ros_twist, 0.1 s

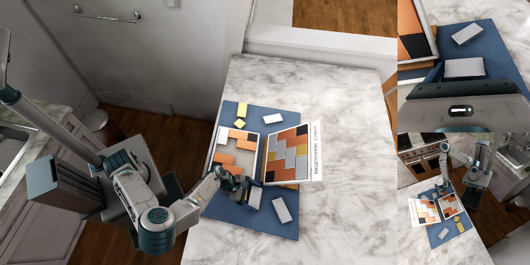R 519 -345 34, 58 -58 -57, -71 -70 0, 98. Base. Camera 242 -425 988, 19 45 -87, 89 -46 -4

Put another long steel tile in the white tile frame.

twist: {linear: {x: 0.000, y: -0.001, z: 0.110}, angular: {x: 0.00, y: 0.00, z: 0.00}}
gripper: {position: 0.087}
cmd_vel: {linear: {x: 0.000, y: 0.000}, angular: {z: 0.00}}
